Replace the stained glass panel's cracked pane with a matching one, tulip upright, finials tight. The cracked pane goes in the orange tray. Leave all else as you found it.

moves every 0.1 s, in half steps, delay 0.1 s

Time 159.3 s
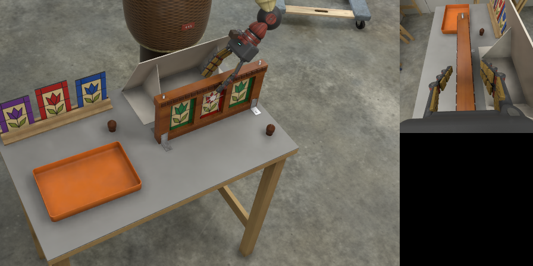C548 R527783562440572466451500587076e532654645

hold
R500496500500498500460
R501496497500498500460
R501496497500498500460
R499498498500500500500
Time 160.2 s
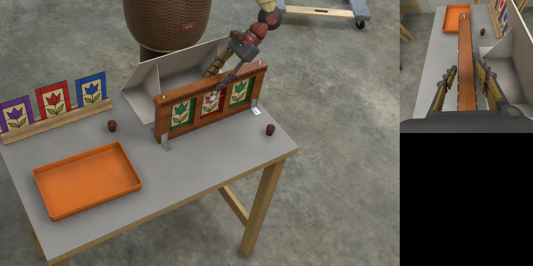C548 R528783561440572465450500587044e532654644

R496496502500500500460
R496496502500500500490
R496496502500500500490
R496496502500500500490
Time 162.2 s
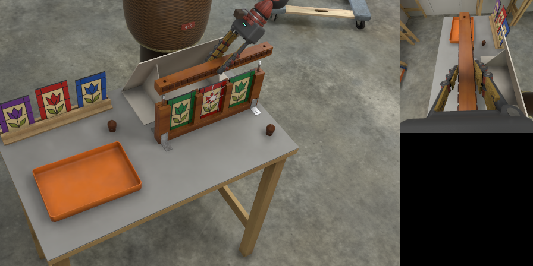C548 R527759551441572465448499586041e527645646

R495574434497490499500
R494586443497490499500
R495592450497492499500
R495594450497492499500
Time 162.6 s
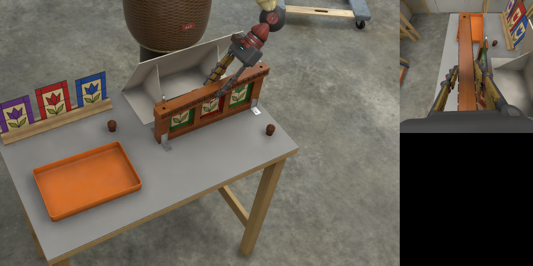C548 R526778536443572461443499582041e529659635

R496594447497490499500
R496594447497490499500
R496594447498490501500
R497594449498490501500
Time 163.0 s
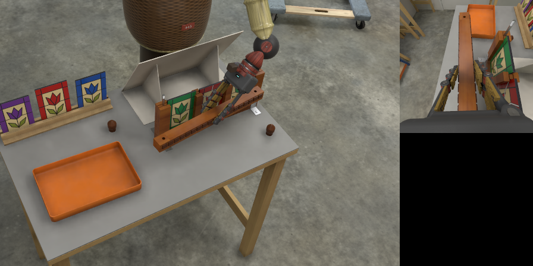C548 R526795526445572458439500580041e531676625

R497592453497492499500
R498590461497492499500
R498582477
R498570490499496498500
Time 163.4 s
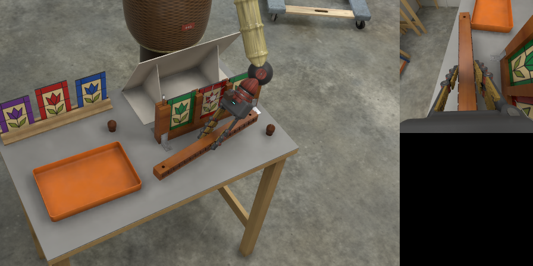C548 R525815516446572456435499576041e532694617

R499548498
R499530503
R502520504
R502516504
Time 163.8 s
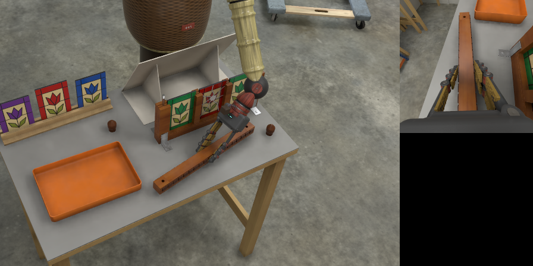C548 R525825515448572455435500576041e532701616

R500510504
hold
hold
R497502503497500499525
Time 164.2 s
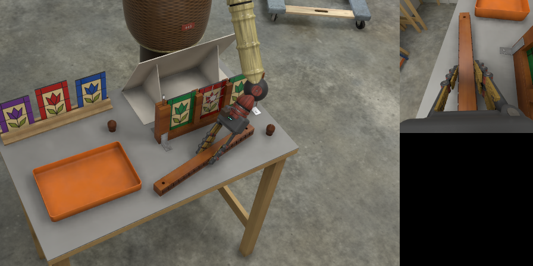C548 R525827515448572455435500576041e532702616

hold
R499502503500500500500
hold
R497502503
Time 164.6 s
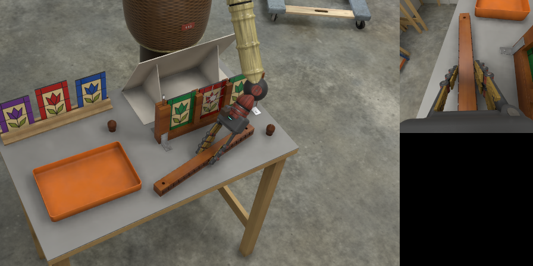C548 R525827515448572455434500576050e532703616

hold
hold
Re498520505
hold
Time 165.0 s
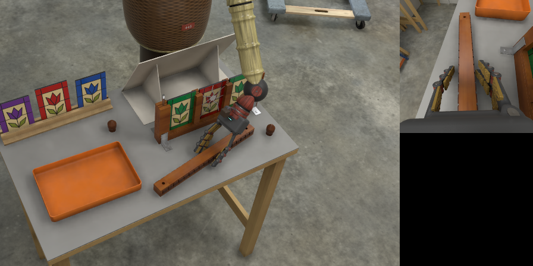C548 R525827515448572455434500576065e532703616

hold
hold
R504482509
R511464515
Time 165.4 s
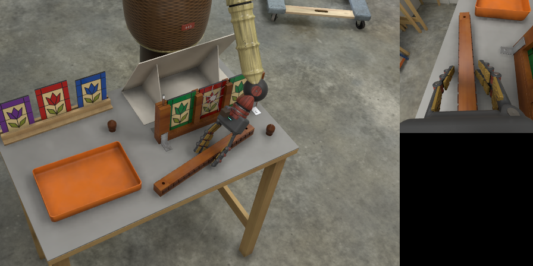C548 R525827516447572455435500576065e532702616

R517444519
R518436520
R518426520
R518414520500502500470
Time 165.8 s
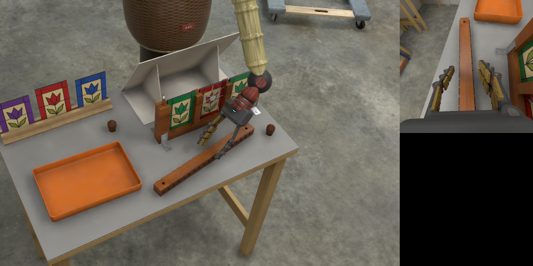C548 R529817519448572454434500575066e534691620

R514402522
R509394525502506499500
R501388528503508497500
R500388529503508497500
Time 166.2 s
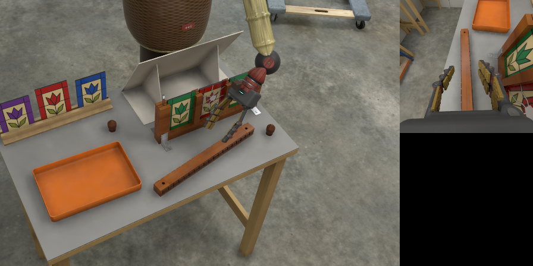C548 R532798523447572455436501577065e533674626

R497388528504508498500
R498390529504508498500
R500396535504510498500
R499410547502510499500
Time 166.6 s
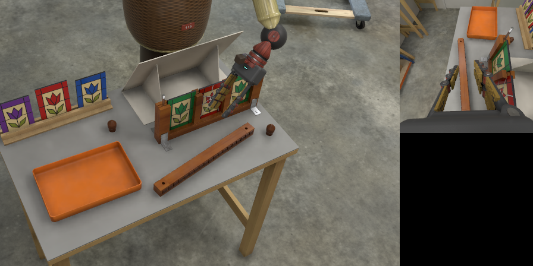C548 R532776529447574459440501580036e530658634

R499436566502510499500
R500460583504508498500
R500488598504508498500
R499508601504510498500
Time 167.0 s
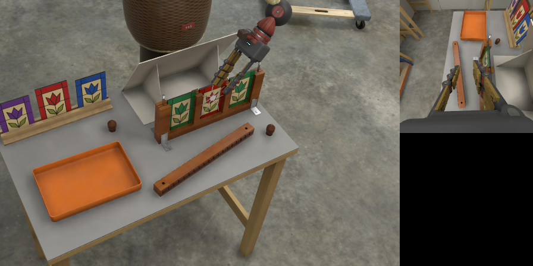C548 R533765546446575463445501583036e528647644

R499536595504510498500
R497558580504510498500
R492568556
R487564530502504499500
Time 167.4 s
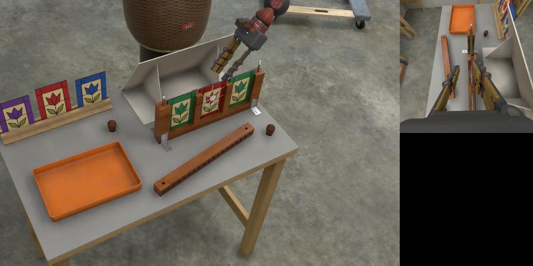C548 R533773562445576467449501586036e530648648

R478560510
R473558499502502499500
R473552493
R476542491
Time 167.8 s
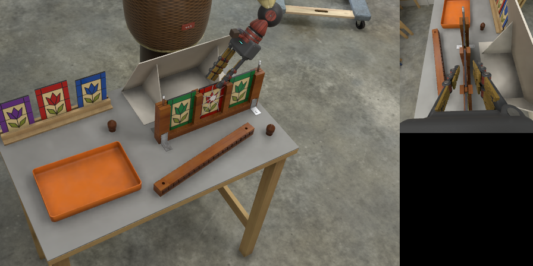C548 R528787563444577469451500587036e531655644

R486522493
hold
hold
R497496503
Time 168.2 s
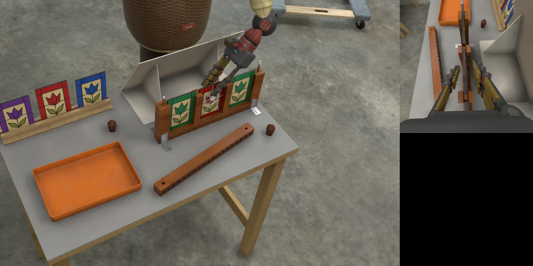C548 R527791562444577468451500587036e531656642

hold
hold
R497498497500500500464
R498496495
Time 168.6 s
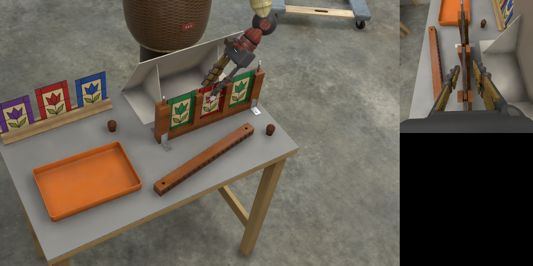C548 R527791562444577468451500587036e531657642

hold
R499496498
hold
hold
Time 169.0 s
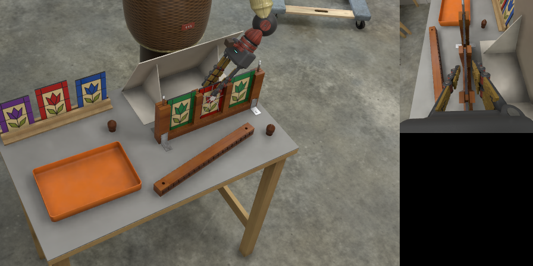C548 R527791561444577469451500587026e531657642

Re496512502
hold
R496496502
hold
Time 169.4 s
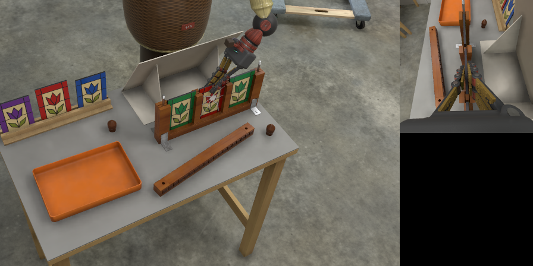C548 R527791561444577468451500587006e531657642

hold
hold
hold
hold
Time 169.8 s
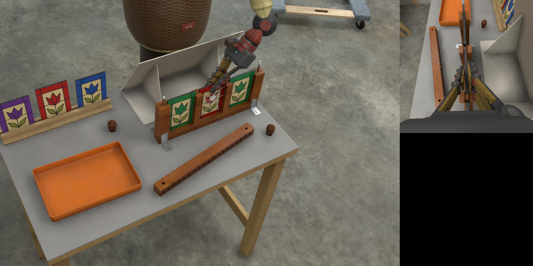C548 R527791561444577468450500587005e531657642

R497496503
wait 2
R496478502500500500500
R496460502
R498442501
R499434503
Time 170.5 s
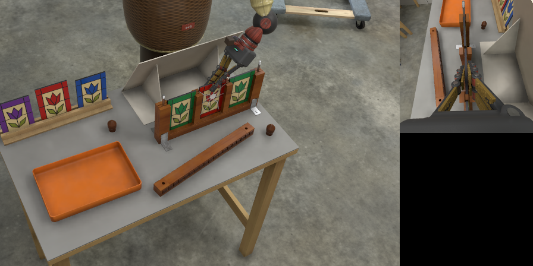C548 R527786561444577468450500587005e529653645

R498424501
R496416502
R496414502
R496414502
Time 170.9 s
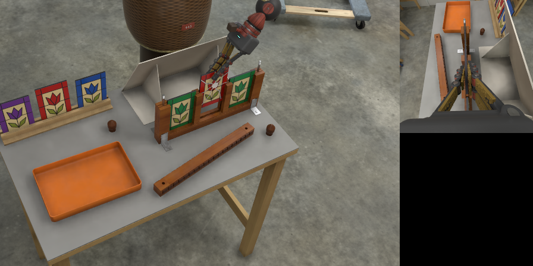C548 R527771561445577468450500587005e526644650

R497414499500500500500
R497414499
R497416499
R497414499499502498500
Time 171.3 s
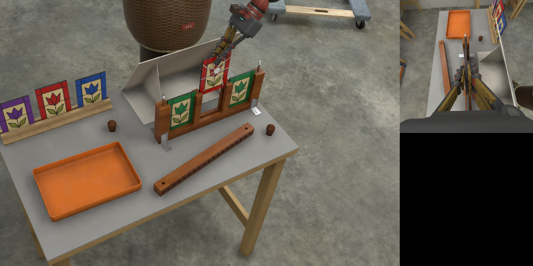C548 R527754561445577468450500587005e522636656

R488414492494512492500
R472418482490526483500
R449434464482548464500
R429452449473568451500
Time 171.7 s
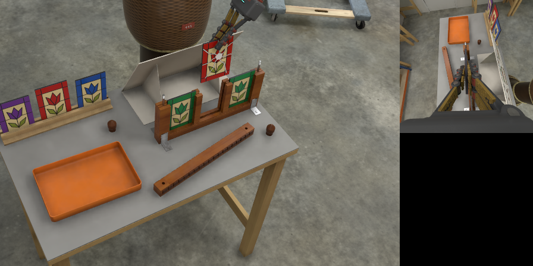C548 R524738559448580471462508592005e515629660

R417476441471582445500
R414494440474586446500
R417516443476588447500
R420530444480588450500
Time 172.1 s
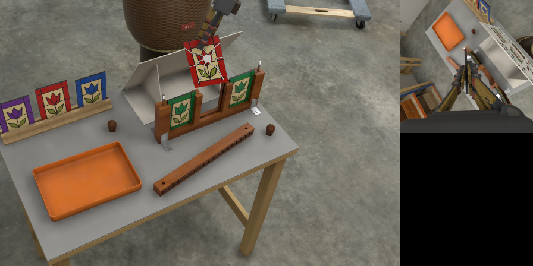C548 R508735547467592479525530592005e503629654

R420540444482588451500
R420542444483588453500
R420544444484588455500
R421542446486588454500
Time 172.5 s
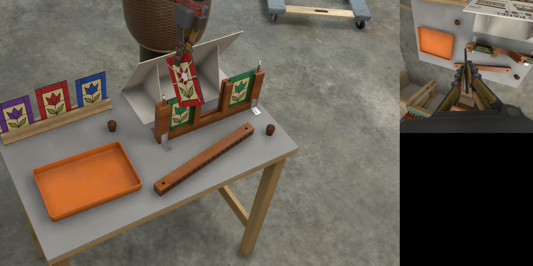C548 R491745535488598482582520553005e492635644

R421544446488588453500
R421544446489588455500
R421544446489586455500
R423542445489586455500
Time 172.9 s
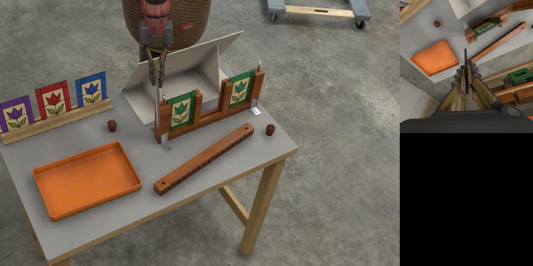C548 R473756522509596474598487486005e480644635

R421542446490586454500
R421544446493586455500
R421544446492584453500
R421544446492582453500
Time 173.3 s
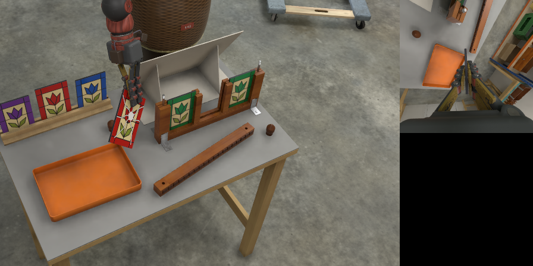C548 R458765511519591462570460441005e468654628

R422544447491582451500
R422544447493580450500
R422546447493578450500
R421544446491578451500
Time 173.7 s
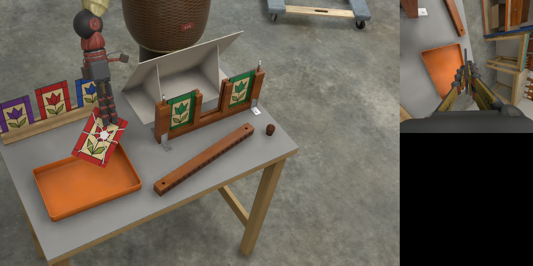C548 R442774500523581446510443418005e457667622

R424544447491576449500
R427542449489572450500
R438536460490558458500
R456524471491542469500
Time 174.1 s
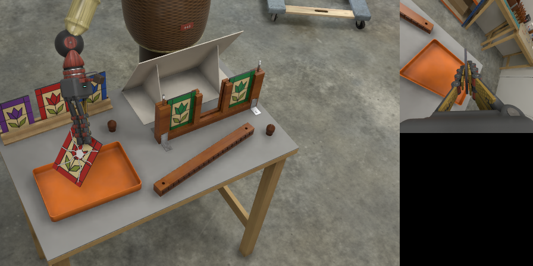C548 R426784488518570431450446432005e450681618

R481508487493522484500
R497500499
Re505520498
R506494504501500502500
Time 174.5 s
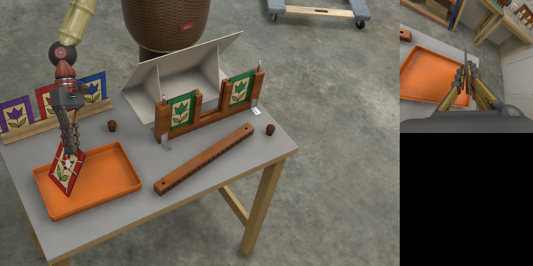C548 R421787484515566426435450442005e449685617

R504496505
hold
hold
hold
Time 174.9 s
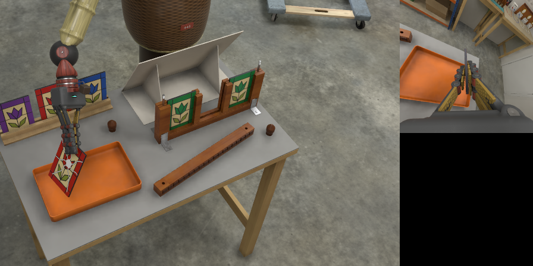C548 R421787484515567427435451442005e449685617

R505494506
R508494507
hold
hold
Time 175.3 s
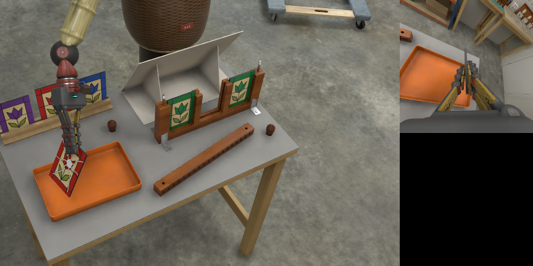C548 R422787485515566427435451442005e450685618

hold
hold
R502514505
R504536505
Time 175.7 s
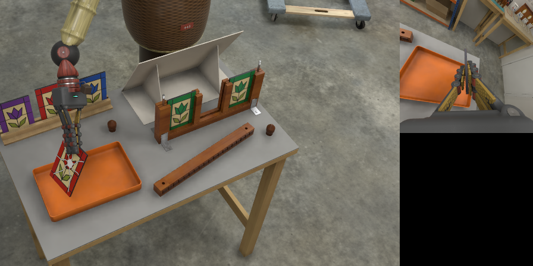C548 R422787485515566427435451442005e450685617

R509554505498498501500
R508554503
R505546506
R502534505
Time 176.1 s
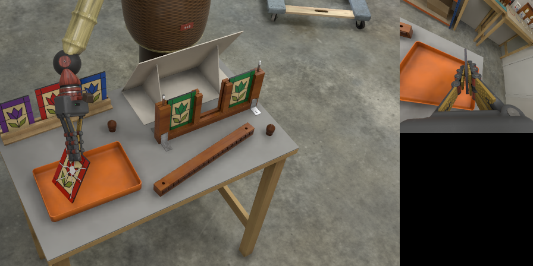C548 R423799485516566427436450441005e449695616

R500514504
hold
R502498505
hold
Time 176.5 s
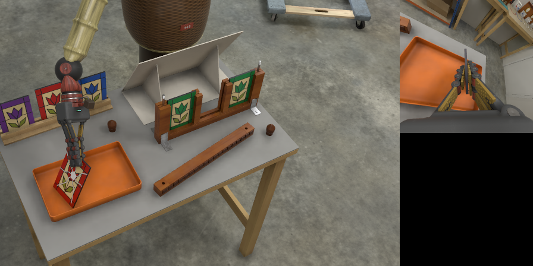C548 R423802485515566426436450442005e449697616

R502498505502500499540
R501498506502500499540
R501498506499500498540
R501498506499500498540
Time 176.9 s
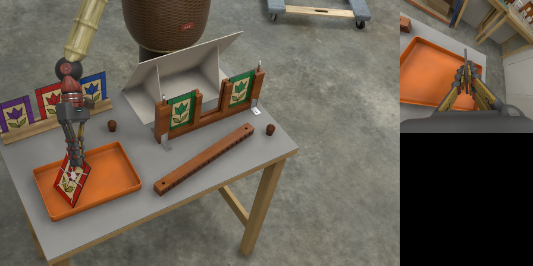C548 R423803485515567427436450441007e449697615

R501494502500500500540
R501492502500500500534
hold
hold
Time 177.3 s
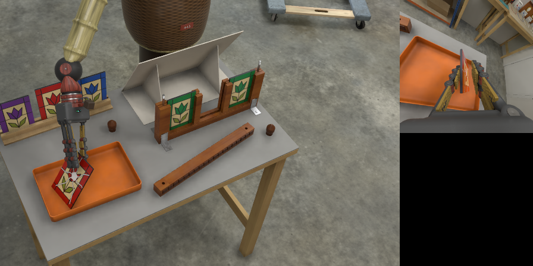C548 R423803485515566427436450441037e449697615

hold
hold
R503498507
R514510516
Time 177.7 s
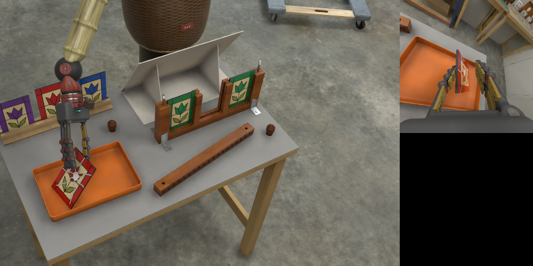C548 R423803485516566427436450441050e449697615

R524524524
R529534531
R529536531
R528538529
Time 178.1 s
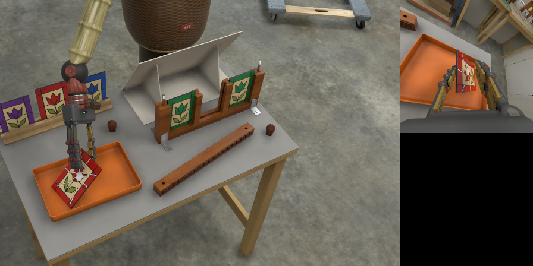C548 R429811490515566427436450442050e452699617

R527542527
R524540524
R520538520
R514534518
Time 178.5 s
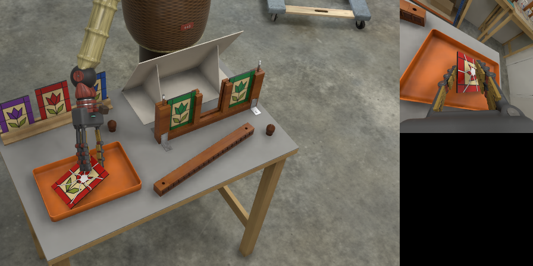C548 R434820494516566426436450442050e454705619

R512532517
R514522518
R517514519
R523504522e514508507
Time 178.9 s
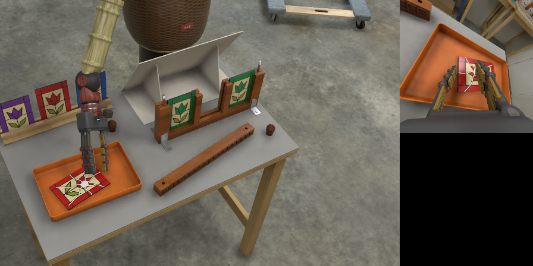C548 R436825496516566426436450442050e455708621

R524498524e516504511
R516496517e511504504
Re503506497
R502498504502500499500
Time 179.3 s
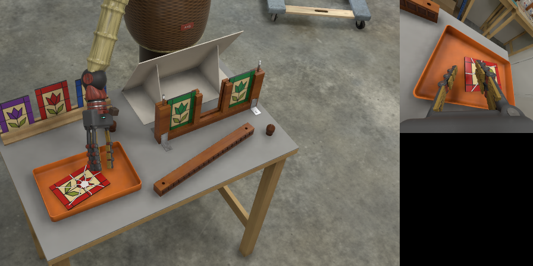C548 R439825499515566426436450442050e457708623

hold
hold
hold
hold
hold
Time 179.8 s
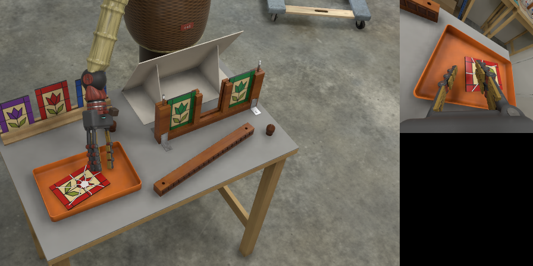C548 R439825499516566427436451441050e457708622

R501494502
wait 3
R499468507
R497442512500496504500
R492426521500480520500
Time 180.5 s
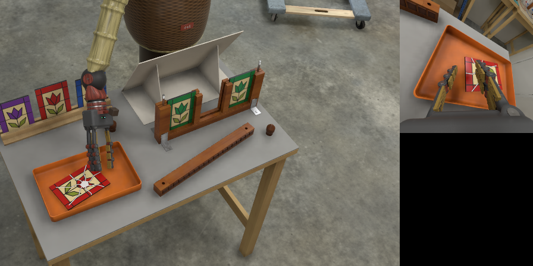C548 R439822499515566427436450441050e457703624

R491436535504462538500
R485442540505446555500
R479448542505432566500
R477454546507426569500
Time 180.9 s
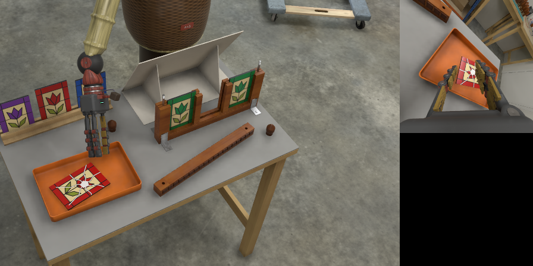C548 R436810506515572432472438427050e457689627

R477456547510424570500
R478454549510422570500
R480452548510420570500
R478454549513418569500
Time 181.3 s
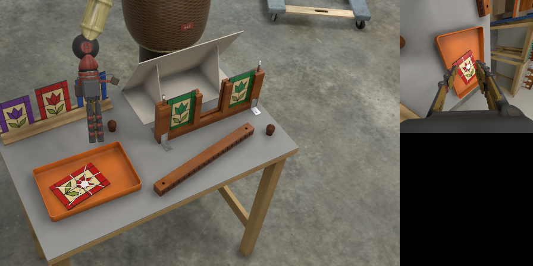C548 R431801515511582444543445428050e457677631

R478456549515418568500
R476458548519418566500e513458505
R476460550520416565500e517466510
R475460551522416565500
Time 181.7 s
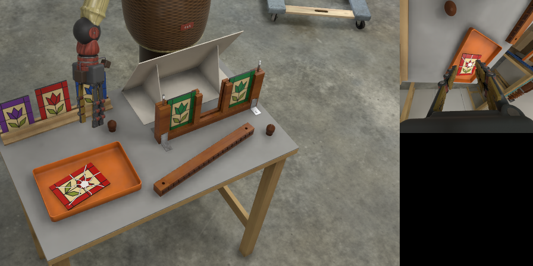C548 R427793525500590456593484466050e460667634

R475464553524416564500
R475466553526416563500
R474468553528416562500
R473470556530416561500
